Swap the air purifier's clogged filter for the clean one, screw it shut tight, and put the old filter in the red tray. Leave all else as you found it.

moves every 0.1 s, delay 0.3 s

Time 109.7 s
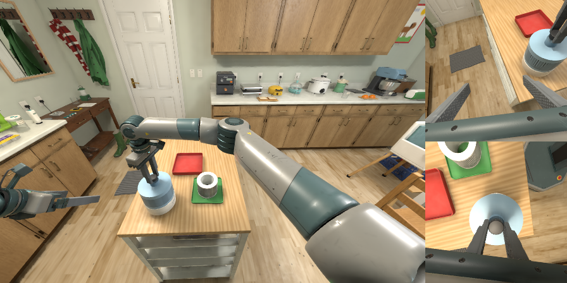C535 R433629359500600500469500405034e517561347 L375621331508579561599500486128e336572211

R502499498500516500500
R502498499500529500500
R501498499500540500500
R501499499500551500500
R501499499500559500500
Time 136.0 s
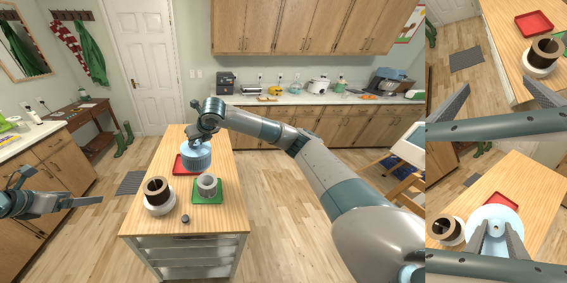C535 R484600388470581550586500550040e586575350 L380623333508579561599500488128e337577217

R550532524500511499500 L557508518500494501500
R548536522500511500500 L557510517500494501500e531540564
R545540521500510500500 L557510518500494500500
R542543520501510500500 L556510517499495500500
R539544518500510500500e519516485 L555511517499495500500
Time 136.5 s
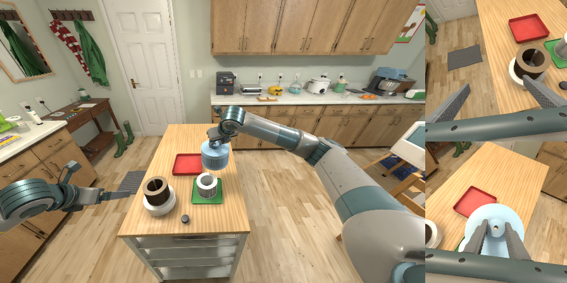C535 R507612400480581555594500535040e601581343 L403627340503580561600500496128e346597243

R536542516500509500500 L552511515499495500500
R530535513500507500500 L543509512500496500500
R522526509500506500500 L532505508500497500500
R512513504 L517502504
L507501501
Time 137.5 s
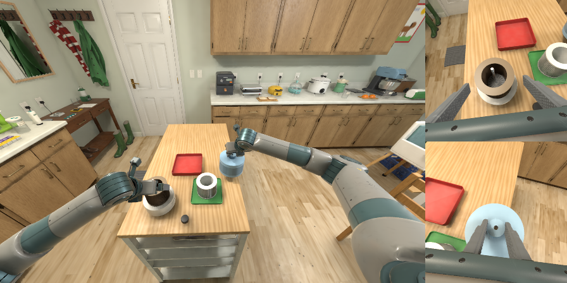C535 R529637411490581557599500517040e611590334 L433634350496580559600500506128e367612271

hold
R498498498
hold
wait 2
L498506504
L496514510
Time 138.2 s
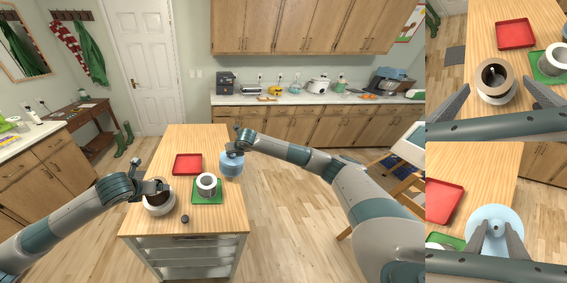C535 R528637411490581557599500517040e610590334 L433634350496580559600500506128e367612271

L495523516
R500498499 L496526519
L498528520
L499527520
L499523517
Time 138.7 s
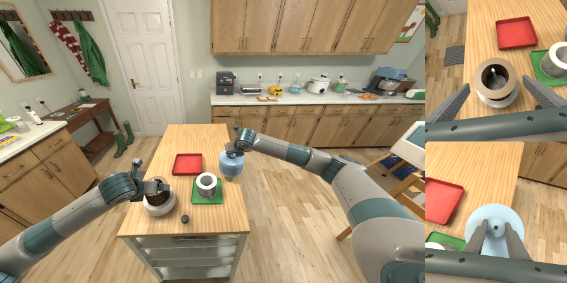C535 R528637411490581557599500517040e610590334 L431641355496581559600500506128e368615270

L499518513
L499510507
L500504502
hold
hold
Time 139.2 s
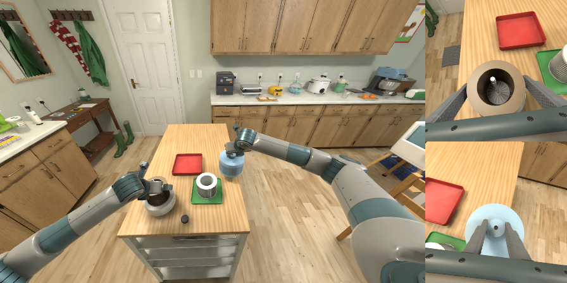C535 R528637411490581557599500517040e610590334 L431651363496581559600500506128e371618269

L500499499501500500496
Le499497502
L500499499500500500496
hold
L499499498500500500496
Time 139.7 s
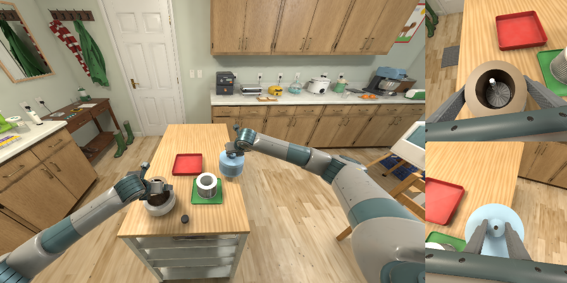C535 R528637411490581557599500517040e610590334 L431651363496580560600500506124e371618269

hold
L499499498500500500496
L500499499
L500499499500500500496
hold
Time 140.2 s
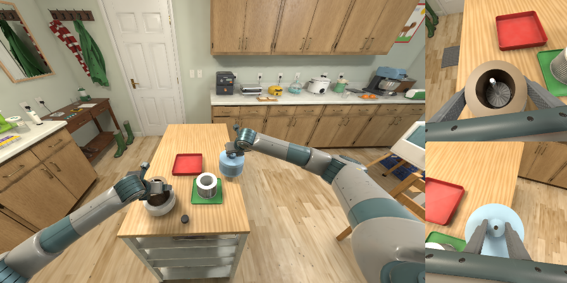C535 R528637411490581557599500517040e610590334 L431651363496580560600500506112e370617269

L500499499500500500496
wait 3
L500498499
L500489499
L500478499
L500461499
L500449498
L500440499
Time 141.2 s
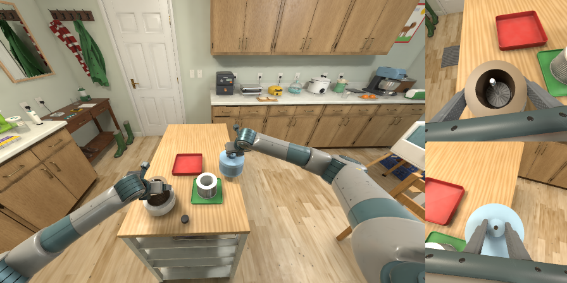C535 R528637411490581557599500517040e610590334 L431649363496580560600500506112e370616270

L501438500
L503439507
L507445517
L513460532500501500500
L519476545500503500500
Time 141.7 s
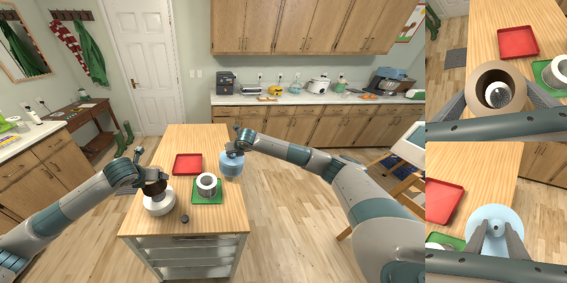C535 R528637411490581557599500517040e610590334 L431627363497580560600500506112e370605280

L522494553
L522507555501503500500
L522519552502503500500
L520527549502503500500
L519533546502503500500
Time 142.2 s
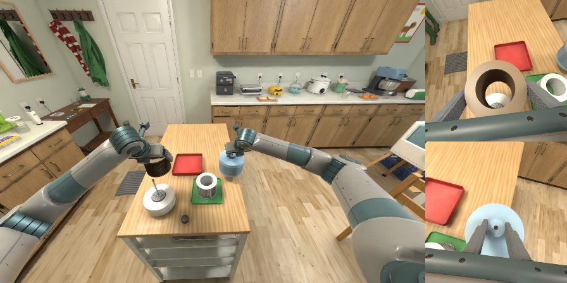C535 R528637411490581557599500517040e610590334 L439615383498581558600500503112e381597295

L518536545501503500500
L518537545501503500500
L518537545501503500500
L518537545501503500500
L518536545502503500500
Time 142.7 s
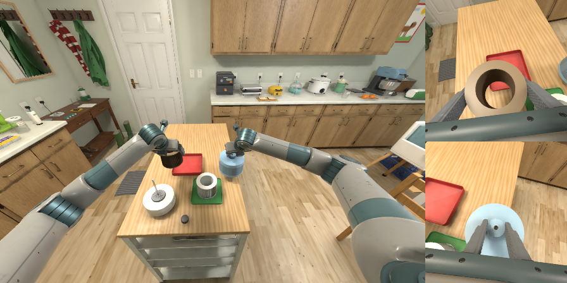C535 R528637411490581557599500517040e610590334 L448629405501581559600500498112e394600303

L518536544502503500500
L516534541502503500500
L513528533
L509520524501502500500
L505511513
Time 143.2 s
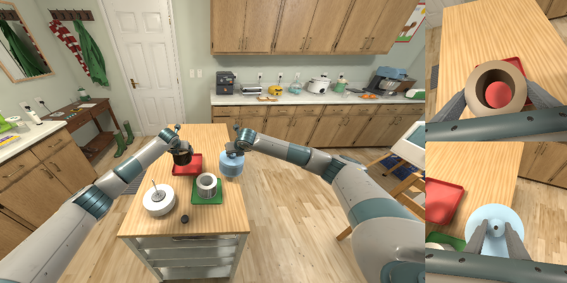C535 R528637411490581557599500517040e610590334 L455644423503581559600500494112e412600311

hold
hold
hold
hold
hold
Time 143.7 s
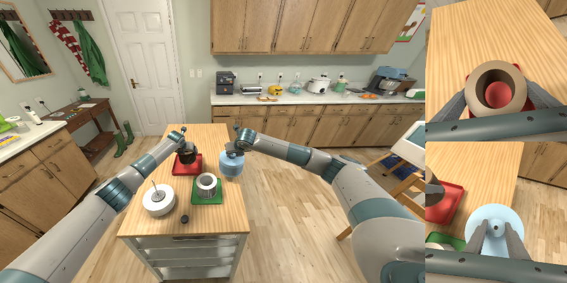C535 R528637411490581557599500517040e610590334 L458651432505580559600500492112e421598313

hold
L499498498
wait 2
L499507498
L499518498
L500528498
L499529498
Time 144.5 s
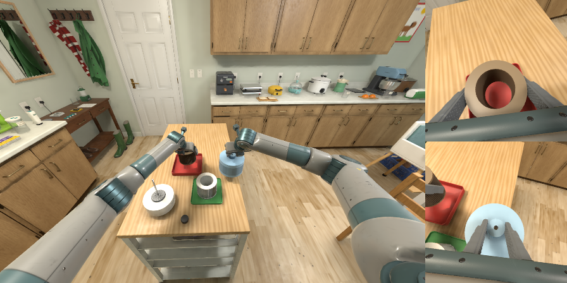C535 R528637411490581557599500517040e610590334 L458652432505580559600500492112e421598313

L500524498
L500518497
L500509498
hold
hold
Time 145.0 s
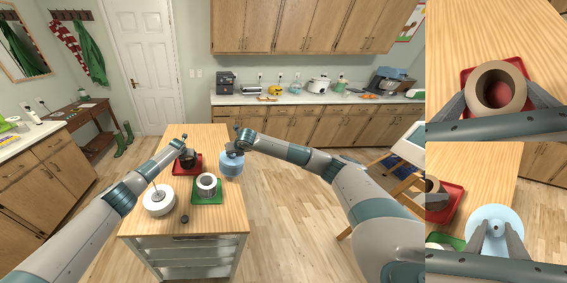C535 R528637411490581557599500517040e610590334 L458664432505580559600500492112e424602312

hold
L499500498500500500516
hold
L499499498
hold
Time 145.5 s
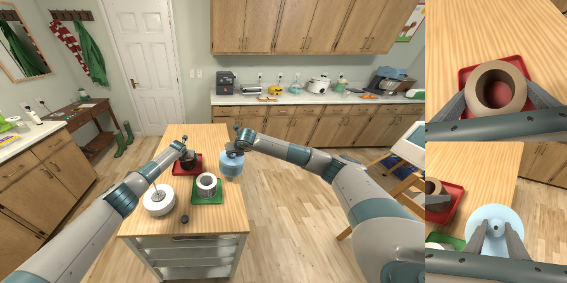C535 R528637411490581557599500517040e610590334 L458665432505580559600500492128e425602312

L499496496
L499488490
L498477482
L498463472
L498456464
L506459455500502500500
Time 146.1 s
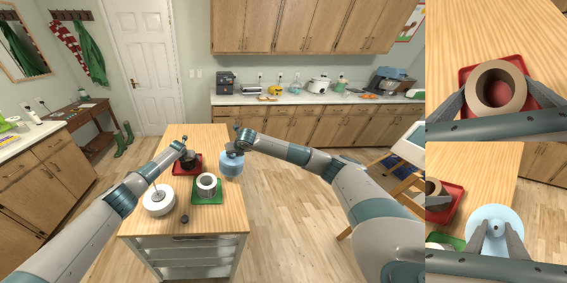C535 R528637411490581557599500517040e610590334 L458662430505580560600500492128e421603311

L516469449499504500500
L526481445498506500500
L532488444498507500500
L534493443498507500500
L535496442498507500500
